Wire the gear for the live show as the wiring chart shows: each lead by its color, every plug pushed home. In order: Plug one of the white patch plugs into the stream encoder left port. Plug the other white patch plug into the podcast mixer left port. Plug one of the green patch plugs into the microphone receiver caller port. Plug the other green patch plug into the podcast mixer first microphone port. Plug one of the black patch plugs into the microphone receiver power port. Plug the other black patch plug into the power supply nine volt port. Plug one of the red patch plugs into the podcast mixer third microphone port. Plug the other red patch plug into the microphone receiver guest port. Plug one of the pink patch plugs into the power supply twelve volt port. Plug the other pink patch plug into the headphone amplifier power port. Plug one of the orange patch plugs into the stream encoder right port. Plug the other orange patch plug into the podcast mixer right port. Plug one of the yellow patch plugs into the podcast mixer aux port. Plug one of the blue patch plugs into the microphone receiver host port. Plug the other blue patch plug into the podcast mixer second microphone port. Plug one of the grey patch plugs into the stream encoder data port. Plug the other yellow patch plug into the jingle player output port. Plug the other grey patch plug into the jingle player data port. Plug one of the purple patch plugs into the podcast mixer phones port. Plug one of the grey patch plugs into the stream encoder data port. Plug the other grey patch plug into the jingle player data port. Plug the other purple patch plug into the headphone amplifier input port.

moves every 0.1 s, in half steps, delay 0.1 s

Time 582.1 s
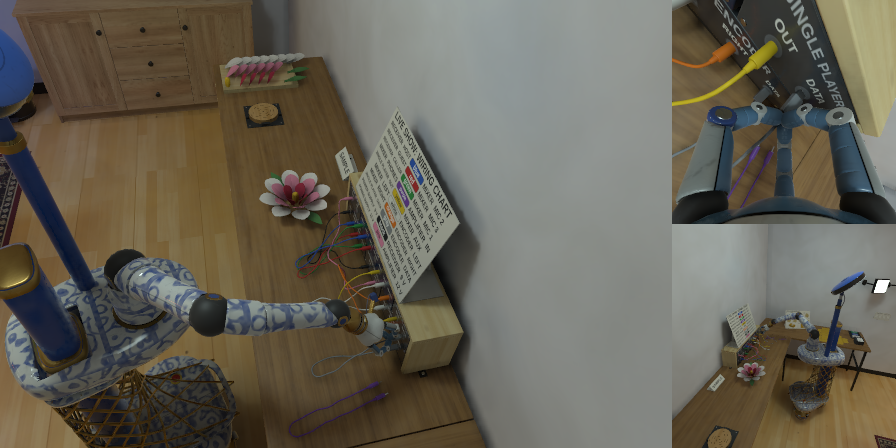C548 R560826431566574514551469420000t500490633i504502631m492505634e446749401

hold
hold
R503498501t500509494i491495494m512493491
Rt500508494i492496494m511493491
R506498504t500509494i491495494
R508498503505500502500t500510493i490495492m513492489
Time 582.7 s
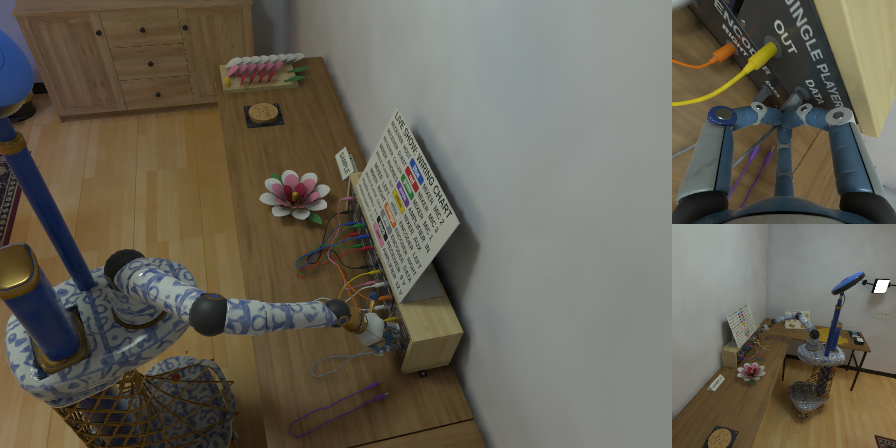C548 R560825431566574514551469420000t500490633i504502631m492505634e446750401

R510498502512500504500t500511492i489494491m514491488
R511500500516500502500i488494491m515491487
R511500500514500503500
R510500502499500498500
R509502507485500495500
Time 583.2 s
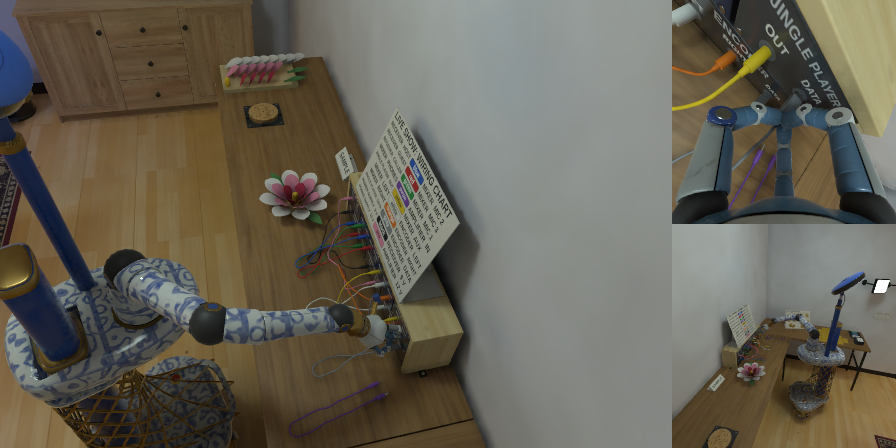C548 R561825431565574519552476418000t500490633i504502631m492505634e446755398

R508500510475500493500
R510500509474500494500
R510500509478500494500
R509500507485500495500
R511498506502500499500
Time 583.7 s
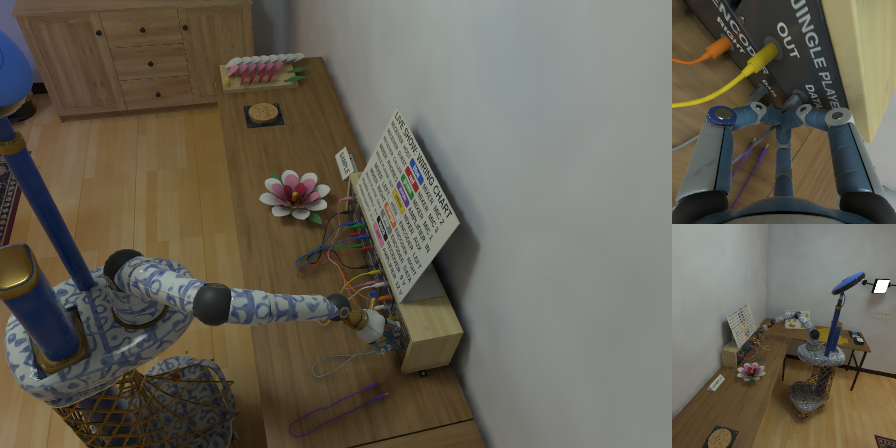C548 R561825432568573505550458424000t500490633i504502631m491504634e448745407

R514498503517500504500
R514498498526500506500
R512502497526500504500
R509500501512500502500
R510500504497500499500
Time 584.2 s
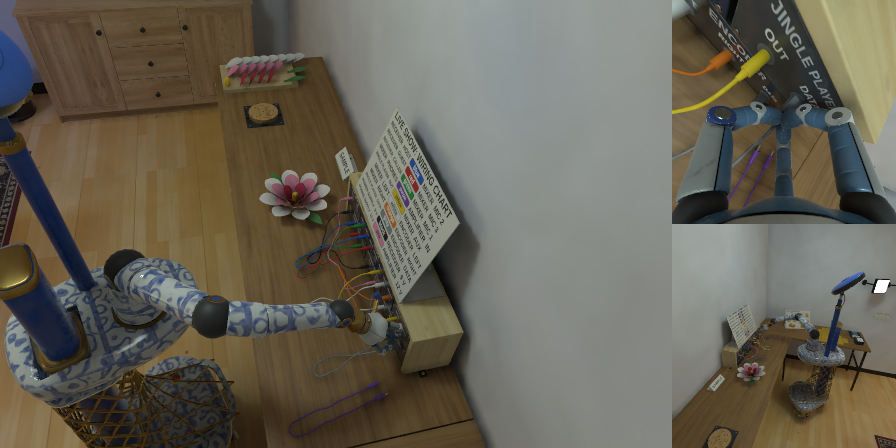C548 R562825432565574517552473419000t500489633i504502631m491505634e447753401

R511502506490500496500
R513502505488500496500
R515502505495500498500
R517502504502500499500
R517502504504500500500
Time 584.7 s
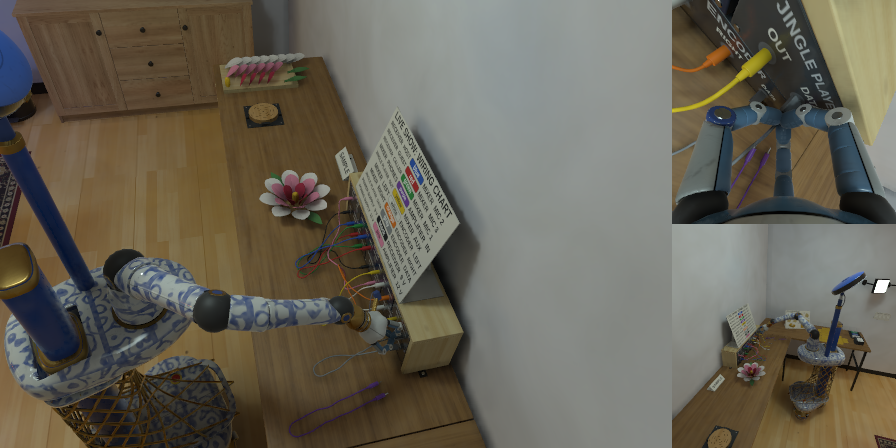C548 R562825432566574512551468421001t500489633i504501631m491504634e448751403

hold
R503502503497500499500
hold
hold
hold
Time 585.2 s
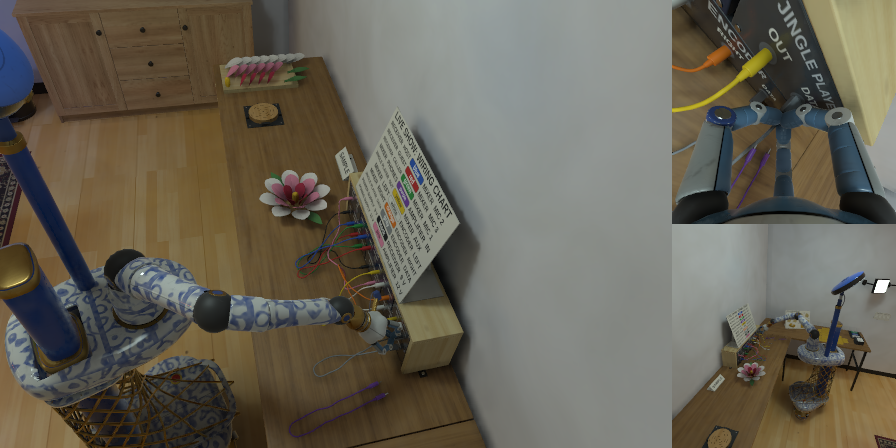C548 R562825432566574512552467421000t500489633i504502631m491504634e448750403

hold
hold
R502502504497500499500t500509495i492496495m512494491
R499502503t500493506i508505507m497503504
Rt500472513i529517515m476515512
R498500501t500465512i534520513m469518511
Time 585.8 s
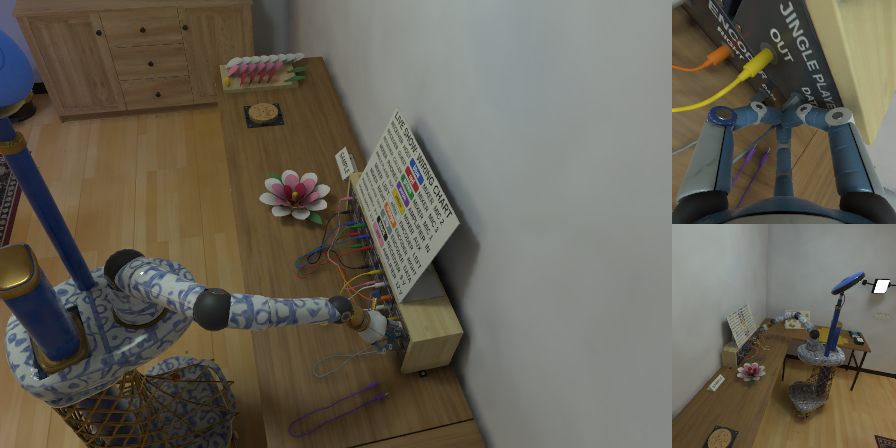C548 R562825432567574511551466421031t500473643i518510641m480512642e447749404

R485494495t500472506i534520510m471517508
R468482492t500487501i525514504m484509502
R448470489500500504500i521512502m494503501
R428462485498500512500
R421460481496500517500t500498500i500501500
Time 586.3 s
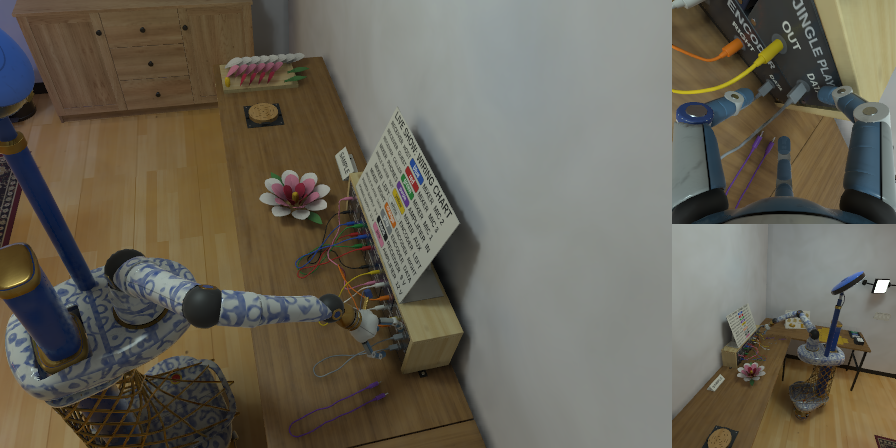C548 R552820430565576511552467421083t500453646i547527647m458524647e440739400

R423462482496500517500i495497500
R441470488497500514500
R459480491498500512500
R479490496i498499500
hold
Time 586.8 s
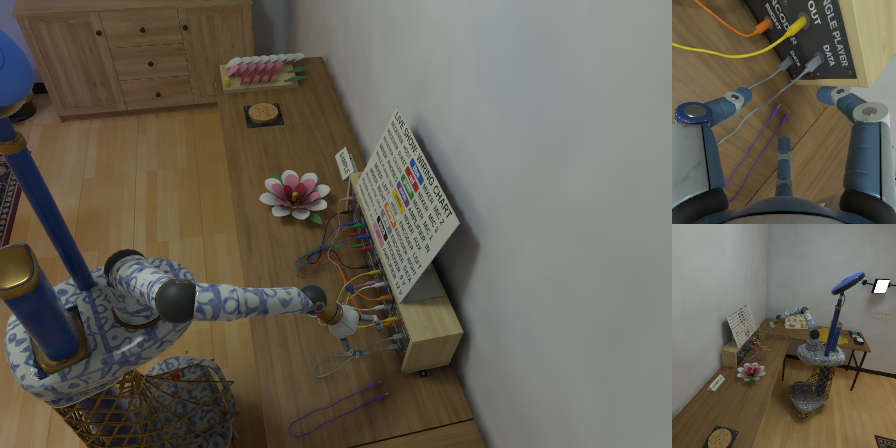C548 R538813426557582509555470422080t500452647i542524647m459524647e431730397

hold
hold
hold
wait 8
B503497500
B510487500
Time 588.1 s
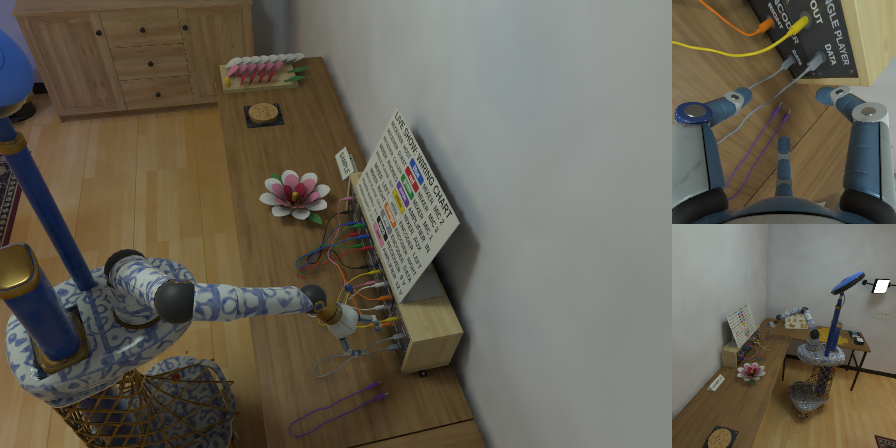C548 R538813426556582509555470422080t500452647i542524647m459524647e432730396

B519476500
R505504496 B524470500
B521474499
B512485500
hold
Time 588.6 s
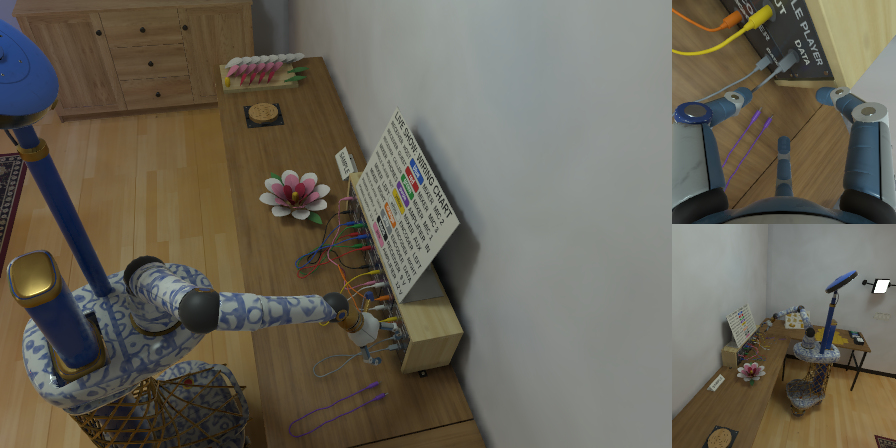C548 R553814421556582509555471422080t500452647i542524647m459524647e446730391

hold
hold
hold
hold
hold
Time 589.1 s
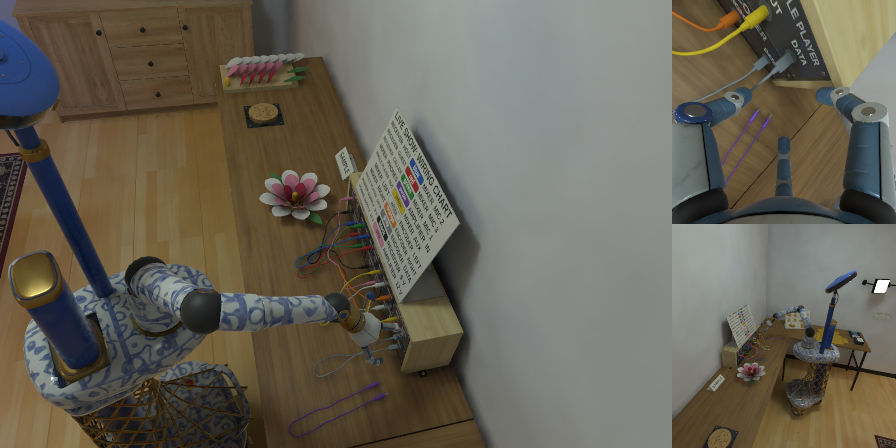C548 R552813421556582509555471422080t500452647i542524647m459524647e446730391

hold
R490498487500494500500
R478498473500488500500
R462504455500482500500
R455516445501478502500
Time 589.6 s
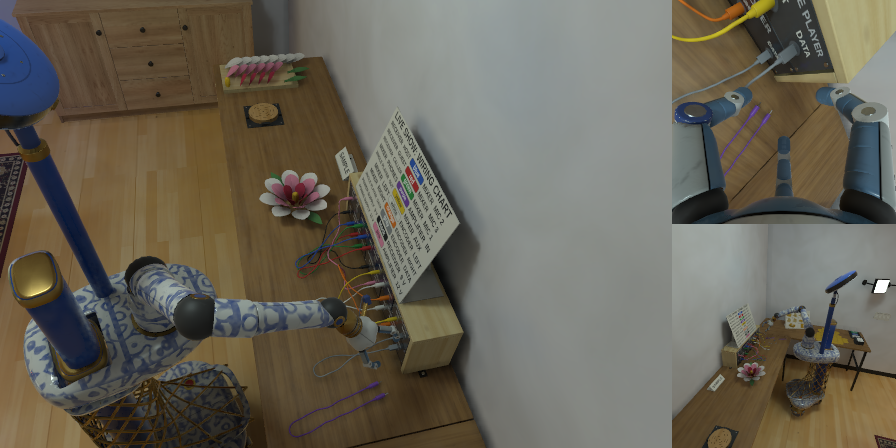C548 R548813416555582513561470426080t500452647i542524647m459524647e441732385

R450536438501476502500
R453554440501476502500
R461570449501478502500
R473578461501482502500
R494578481500488500500
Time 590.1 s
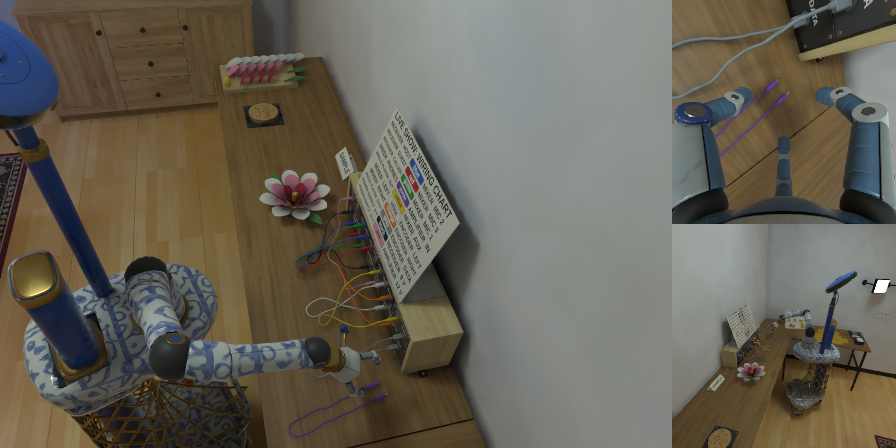C548 R537828403551583524575472440080t500452647i542524647m459524647e430749370

R514568498
R524550510
R519534509500500500500
R510516504
hold
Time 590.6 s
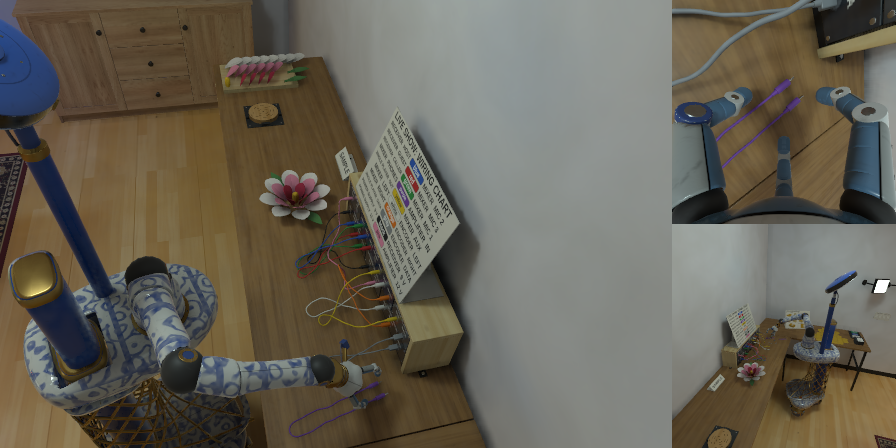C548 R541840403550582526576472442080t500452647i542524647m459524647e436758370

hold
hold
R508498508503502503500
R514498518509502505500
R524500531516502506500
R531500537519502509500
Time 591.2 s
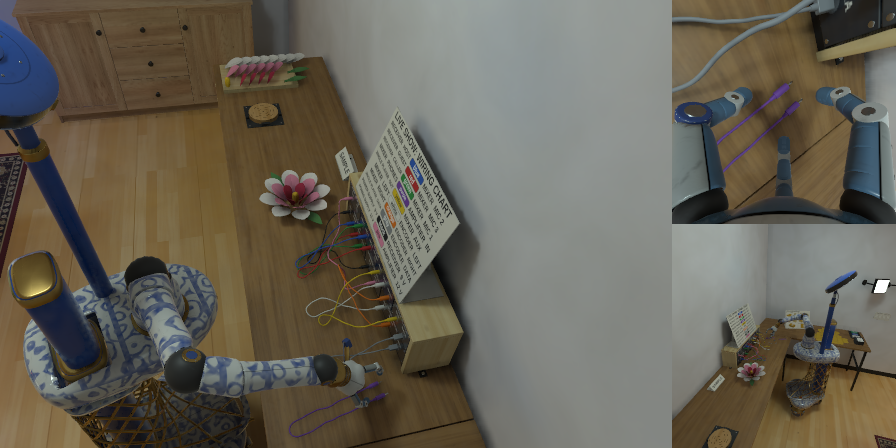C548 R543840406549583529576476440080t500452647i542524647m459524647e438761371

R531506537519504509500
R527512534516504508500
R517518521510502504500
R508522508
R501516502
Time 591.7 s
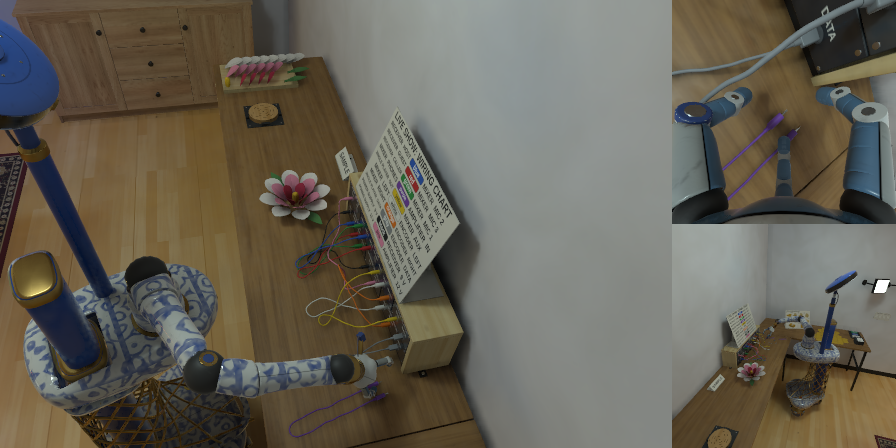C548 R549843414544581539576490436080t500452647i542524647m459524647e445769375

hold
hold
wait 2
R500504500
R500508500
R500512500
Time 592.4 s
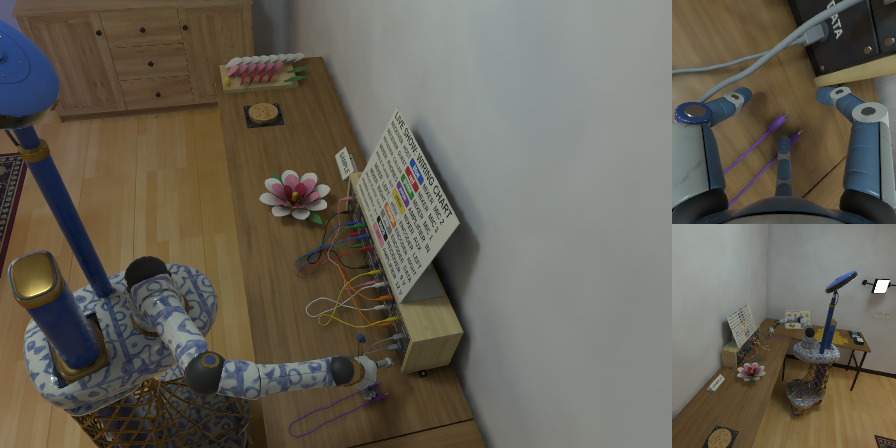C548 R549845414544581539576489436080t500452647i542524647m459524647e445770375

R500512500
R500512500
R500510500
R500510500
R500510500
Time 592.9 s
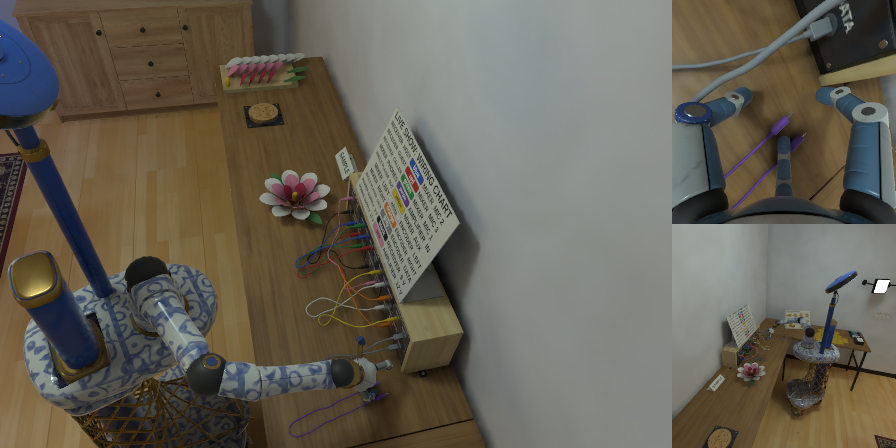C548 R549848414544581539576489436080t500452647i542524647m459524647e445772375

R500498500
hold
Rm498500500
hold
hold
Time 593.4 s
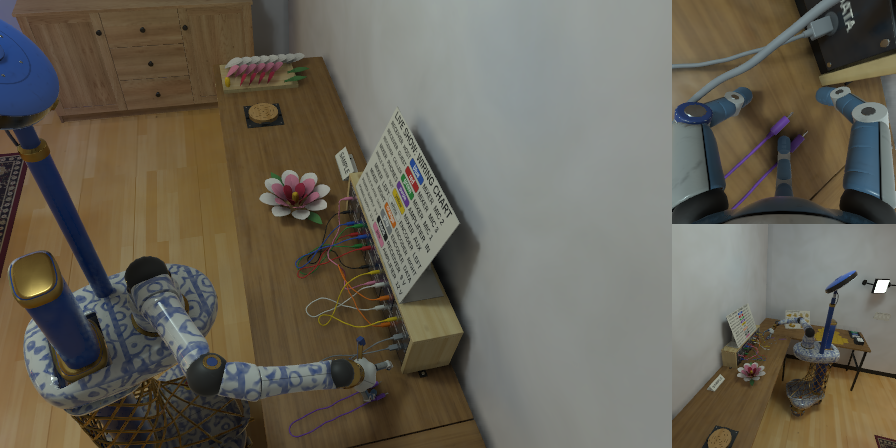C548 R549848414544581539576489436080t500452647i542524647m459524647e445772375

hold
R506500489
R511500476503502501500
R513500469
R513500469500500500500
R514500470m499501500
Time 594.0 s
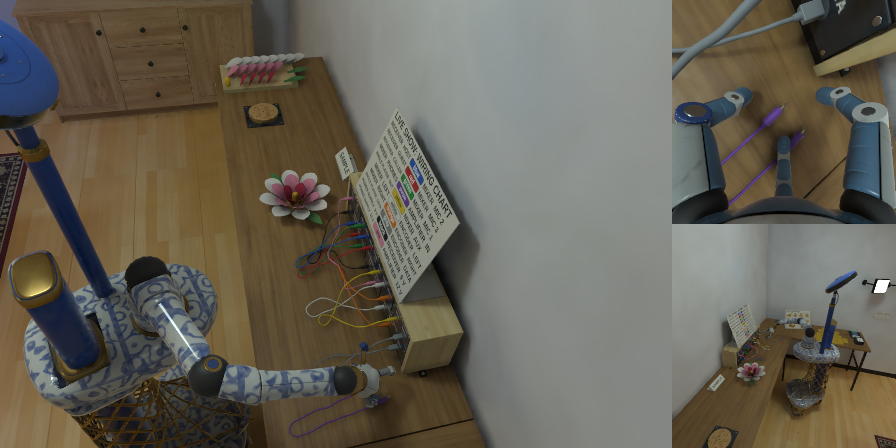C548 R552848408544581539576490435079t500452647i542524647m459523646e446775376

R515500474
R508500484
hold
hold
hold
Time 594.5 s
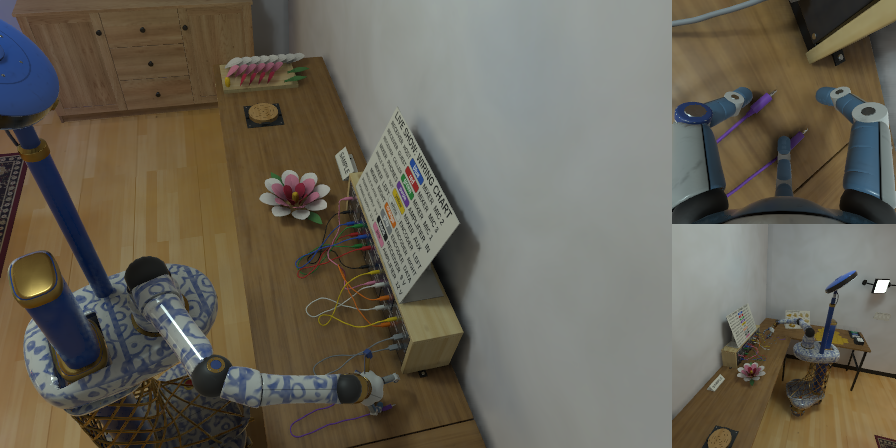C548 R554848405544581539576490436080t500452647i542524647m459524646e447776377

R493494505495500498500t500506498i495497498m505497498
R489490509490498496500t500510493i490494492m510494491
R484486509486498493500t500512490i490494490m510494490
R484488509487498495500t500512488i489494488m511494489
R484494509489500494500t500511493i491495493m510494494
